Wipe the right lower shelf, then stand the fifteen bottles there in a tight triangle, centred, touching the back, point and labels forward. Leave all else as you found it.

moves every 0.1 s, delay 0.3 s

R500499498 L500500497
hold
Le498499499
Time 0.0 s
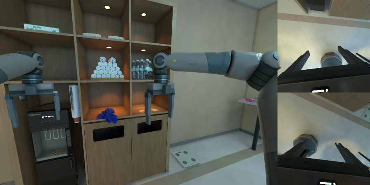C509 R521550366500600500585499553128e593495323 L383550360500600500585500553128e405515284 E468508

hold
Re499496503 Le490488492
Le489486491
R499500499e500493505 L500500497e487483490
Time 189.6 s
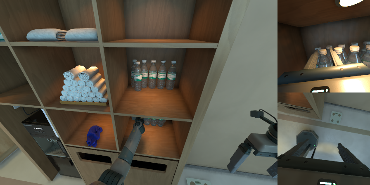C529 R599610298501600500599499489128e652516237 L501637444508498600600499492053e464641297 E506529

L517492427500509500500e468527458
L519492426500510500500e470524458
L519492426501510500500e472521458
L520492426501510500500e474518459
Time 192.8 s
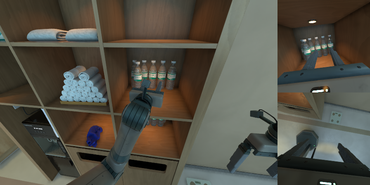C529 R599610298501600500599499489128e652516238 L515551376532500595595500468053e463630311 E506529

L471490569501488500500e489478520
L472491567501488500500e491477520
L474491563500489500500e493476519
L478493554500491500500e496478516
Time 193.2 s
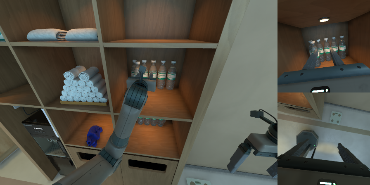C529 R599610298501600500599499489128e652517237 L506547399519500598598500481053e460623318 E506529

L482494541500493500500
L487496529501495500500
L491497518501497500500
L494498510
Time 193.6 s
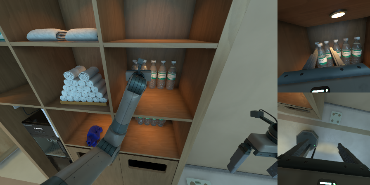C529 R599610298501600500599499489128e652517237 L497544421505500600600500495053e457614325 E506529

L496498505500499500500
hold
hold
hold
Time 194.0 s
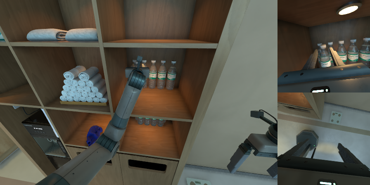C529 R599610298501600500599499489128e652517237 L495543428502500600600500498053e457612326 E506529

L499499498
hold
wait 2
L499500498
hold
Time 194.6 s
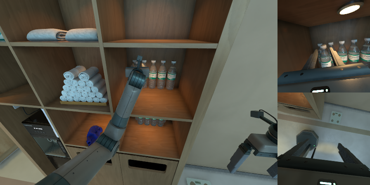C529 R599610298501600500599499489128e652517237 L495543428501500600600500499053e457612327 E506529

hold
L499499499
L499499499
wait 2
L498498503
L498498510
L498497521
L498496531
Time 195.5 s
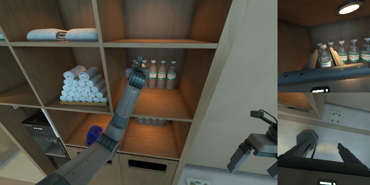C529 R599610298501600500599499489128e652517237 L495544428502500600600500498053e457612326 E506529

L499496536
L499497535
L499498528
L498499520
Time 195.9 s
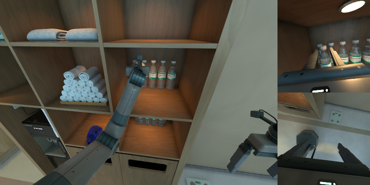C529 R599610298501600500599499489128e652517237 L495543436501500600600500499053e458608329 E506529

L498498513
L498498509
hold
hold
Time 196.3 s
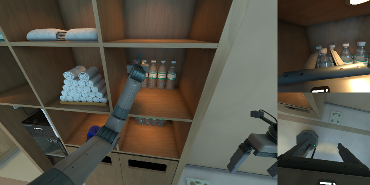C529 R599610298501600500599499489128e652517237 L495543444501500600600500499053e458604330 E506529

hold
L499499499500500500473
hold
hold
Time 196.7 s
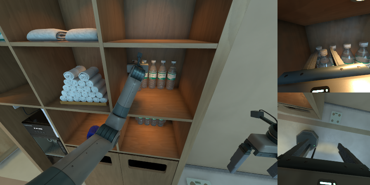C529 R599610298501600500599499489128e652517237 L495542447501500600600500499053e458603331 E506529

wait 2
L499494497500500500492
L499488495
L502484486501502500500e500495503
L507482474501504500500e498501500
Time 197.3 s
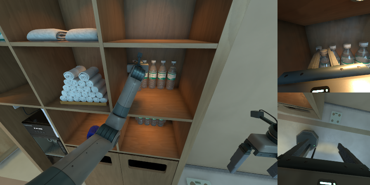C529 R599610298501600500599499489128e652517237 L495542447501500600600500499032e458602331 E506529

L513485459501506499500e498510496
L518489447501508499500
L521492440501510500500
L523495437501510500500
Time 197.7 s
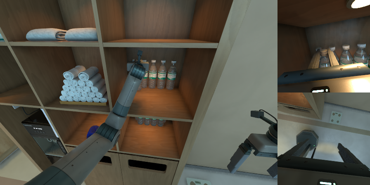C529 R599610297501600500599499489128e652517236 L496540444503501600600500497032e458602331 E506529

L523496438501510500500
L521496442501510500500
L517496452501508500500
L512497464501506500500
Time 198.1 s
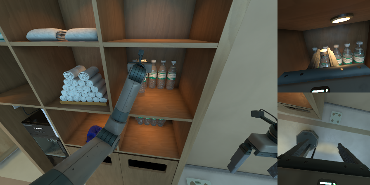C529 R599609297501600500599499489128e652517237 L503537427513500599599500487032e458607329 E506529

L506497478
L502497488
hold
hold
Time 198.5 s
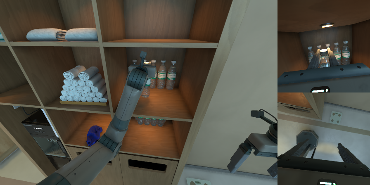C529 R599609298501600500599499489128e652517237 L509537411522500598598500478032e460612326 E506529

hold
hold
hold
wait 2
L498497499
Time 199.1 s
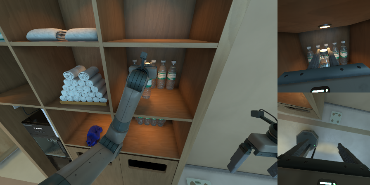C529 R599609298501600500599499489128e652516237 L510537408523500597597500477032e461612325 E506529

hold
hold
L498497498
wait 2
L502497490501502499500
L506497480501504499500
L514496463500507500500e504504496
L520495449500509500500e509505494
L526494437500511500500e513505492
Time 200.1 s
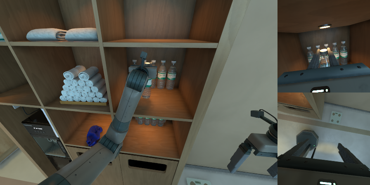C529 R599609298501600500599499489128e652517237 L510536408523500597597500477032e461612325 E506529

L529494430501512500500e518505490
L530494427501513500500e521504490
L530494426501513500500e515498496
L530495427500513500500e510493501
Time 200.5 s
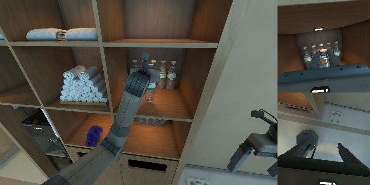C529 R599609297501600500599499489128e652517237 L516536395532500595595500468032e463614323 E506529

L530497427500513500500e514493499
L530505429500514500500e508497498
L530516434501513500500e501507495
L527535448501512500500e488526486
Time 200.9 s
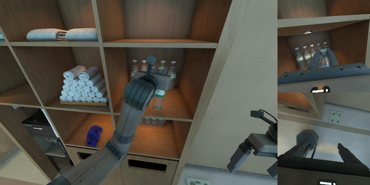C529 R599610298501600500599499489128e652516237 L525535372544500590590500456032e468614321 E506529

L523551463500510500500e479544476
L517565480500507500500e467558466
L513571492500505500500e460562458
L509574499500504500500e458563449
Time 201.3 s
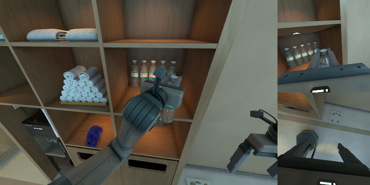C529 R599610298501600500599499489128e652516237 L535539351556499583583500444032e470615320 E506529

L507575501e456558446
L505575500e456551446
L503575500500500500500e456544448
L500575500500498500500e459538447
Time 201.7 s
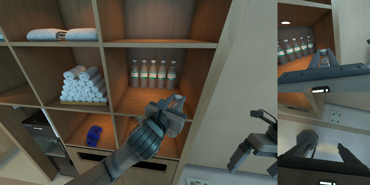C529 R599609298501600500599499489128e652516237 L540561347562500579579500438032e459634308 E506529

L496575500500497500500e463534446
L492574500501495500500e468530442
L488574501501493500500e474527439
L482571508501489500500e485523439
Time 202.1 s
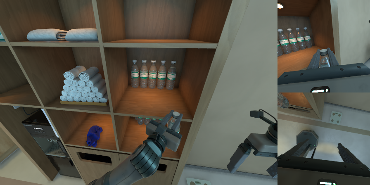C529 R599610298501600500599499489128e652517237 L542585348562500578578500438032e445650291 E506529

L477567518500485500500e497518442
L472556532500480500500e513513452
L469545543500477500500e526507464
L467531552501475499500e537503479
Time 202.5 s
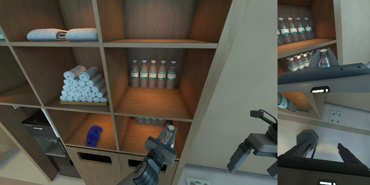C529 R599609298501600500599499489128e652517237 L539609349556499583583500444032e436659271 E506529

L466520557501474499500e543498493
L466512560501474499500e545493508
L465506562500473499500e543489524
L466504562500473499500e535484540
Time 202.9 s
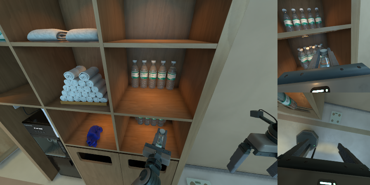C529 R599610298501600500599499489128e652516238 L531626362536499593593500464032e441662258 E506529

L466503562500473499500e524479558
L465501563501474499500e520473565
L465500563501474499500e524469563
L467501564501475499500e532465558
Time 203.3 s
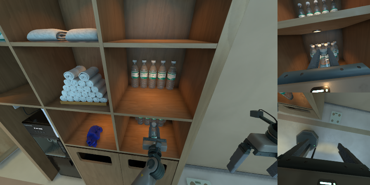C529 R599610298501600500599499489128e652516238 L519631384504499600600500496032e455658267 E506529

L471502564501477499500
L480503562501482499500
L488503559501488499500
L496503551
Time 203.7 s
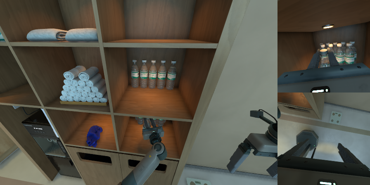C529 R599610298501600500599499489128e652516237 L510632402479498598598499521032e461651282 E506529

L500503542
L502502531
L502502522
L501502512
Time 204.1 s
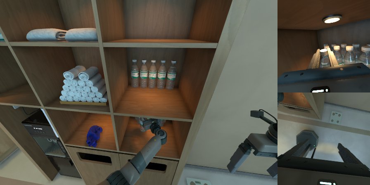C529 R598610298501600500599499489128e652516237 L505634422463497593593498537032e471638297 E506529

L500503504500500500500
hold
hold
hold
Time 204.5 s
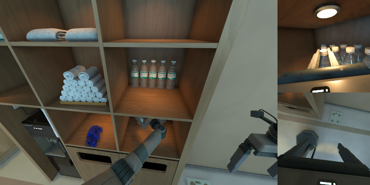C529 R598609298501600500599499489128e652516237 L506636431462498593593499538032e475630304 E506529

hold
L498498498501500499514
hold
hold
L498501498500500500500
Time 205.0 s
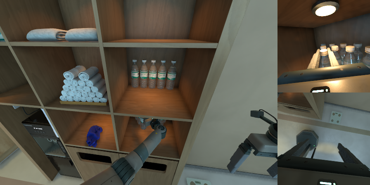C529 R598609298501600500599499489128e652516237 L506637431462498593593499538032e475630305 E506529

L500500495
L503499488499500500500
L508498474498501500507e494514488
L513496458498503500500e485523482
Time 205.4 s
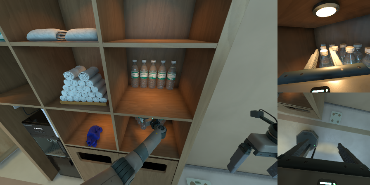C529 R598609298501600500599499489128e652516237 L506637431462497593593498538046e475630305 E506529

L516496445498507500500e475533472
L516494437499513500500e465541463
L515493432499518500500e457545456
L515492428500522500500e454545448
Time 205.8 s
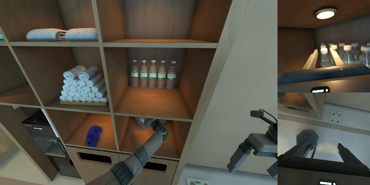C529 R598609298501600500599499489128e652516237 L509637425463499593593499537053e473634301 E506529

L514490426501524500500e453541447
L514490425501524500500e452534450
L514489424502524500500e449526457
L515488425501525500500
